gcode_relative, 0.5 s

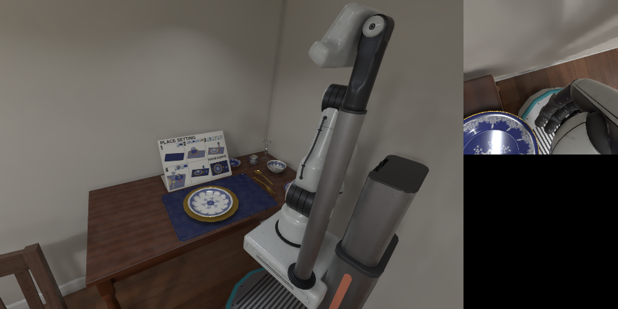R 160 -377 66, 59 34 -74, -70 -25 -67, 60, tips 21 26 177, 30 107 178, 5 108 178, -17 108 173, -39 110 155. Base. Camera -213 643 770, 65 -61 -46, -67 -74 4

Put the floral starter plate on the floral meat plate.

G91 G1 X-25.5 Y3.7 Z-40.0 A5.2 B-22.6 C-27.1 S60.6
